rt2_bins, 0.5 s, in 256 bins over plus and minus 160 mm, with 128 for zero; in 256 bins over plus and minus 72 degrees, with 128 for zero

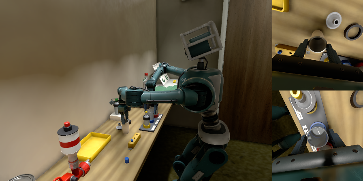R 367 -69 92, 2 14 -99, 99 -15 0, 66. L 496 115 92, 0 0 -100, 0 -100 0, 55. Base. Camera 66 1090 606, 32 -91 -28, -95 -32 -5

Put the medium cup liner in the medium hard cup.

0 128 128 143 128 128 127 102 128 128 128 128 128 128 134 128 128 128
